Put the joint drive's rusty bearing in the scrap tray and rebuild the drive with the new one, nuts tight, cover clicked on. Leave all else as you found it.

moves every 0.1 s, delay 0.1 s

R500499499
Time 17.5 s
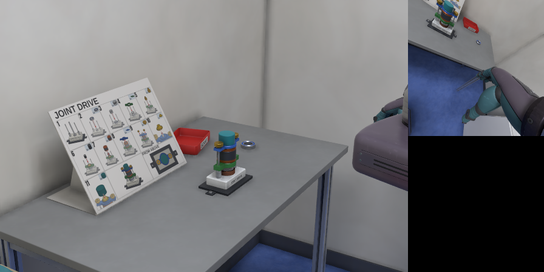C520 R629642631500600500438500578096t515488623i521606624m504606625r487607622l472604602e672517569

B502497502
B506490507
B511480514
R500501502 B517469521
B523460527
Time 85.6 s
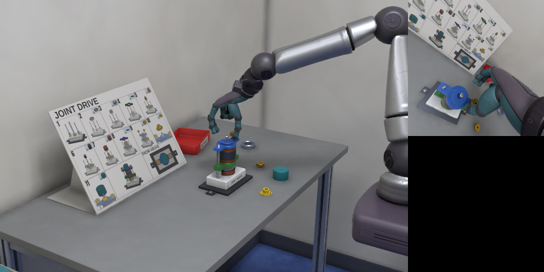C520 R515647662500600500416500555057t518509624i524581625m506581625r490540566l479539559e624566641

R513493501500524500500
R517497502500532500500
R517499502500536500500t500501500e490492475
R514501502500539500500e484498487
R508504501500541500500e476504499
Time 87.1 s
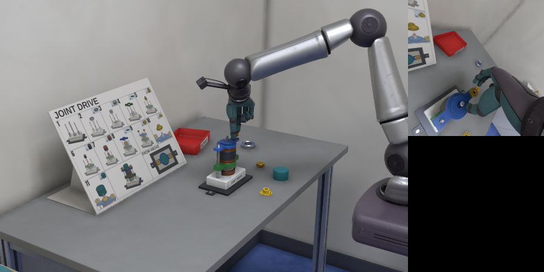C520 R522648662500600500512500599054t515512624i524581625m506581625r490540566l479539559e605567634

hold
hold
R502500501
hold
hold
R501499501
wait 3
Rt500512500i500488500m500488500
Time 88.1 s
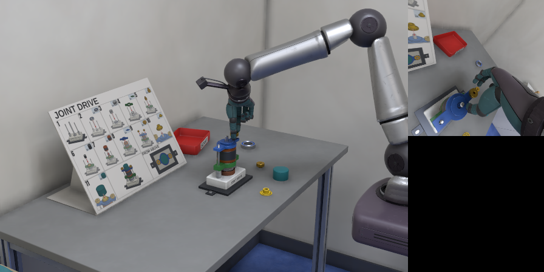C520 R522648663500600500512500599054t515512624i524581625m506581625r490540566l479539559e605567634

R501500500
Rt500511500i500488500m500488500
Rt500510500i500489500m500489500
R502500500t500509500i500495500m500495500
Rt500503500i500494500m500495500
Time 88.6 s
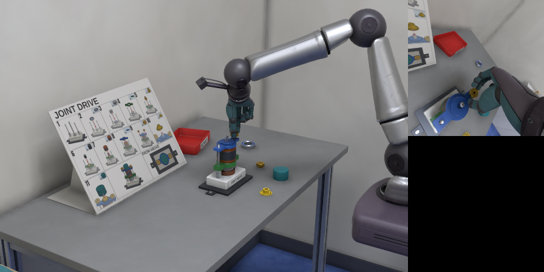C520 R522648663500600500512500599026t515525624i524566626m506566626r490540566l479539559e605567634

Ri499498499m500498499
Rt500504499i499496499m500496499r500500499
Rt501509498i499495499m500495498r500500497l500500498
R501500499500496500500t501511497i499494499m500494498
R501499499500478500500i499494498r500500497l501500497
R501499500500456500500t500511497i499493498m499493498r500500497
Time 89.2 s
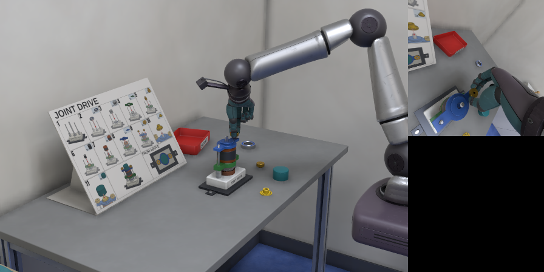C520 R522648663500600500511500599018t515530624i524563626m507563625r490540564l479539558e605567634

R501499500499438500500i499493498l501501498e550485491
R502499499500431500500r500500497l500500498
R502500499500431501500l500500498e548499513
R502500499500433501500
R501500500499434501500r500501497l500501498e544532570
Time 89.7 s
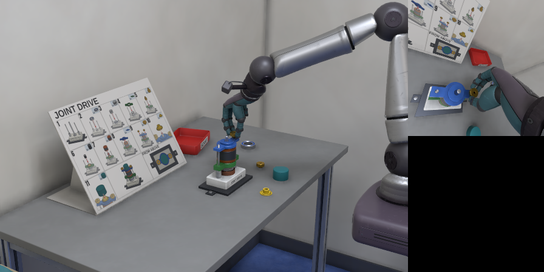C520 R522648663502600500439501579017t515530624i524562626m506562626r490540560l479540554e622562632

R501499500499435501500
R502499500499434502500e532577604
R502498501499434502500r500501499l500501499
R502499501499432501500
R501499501499430501500e473591565
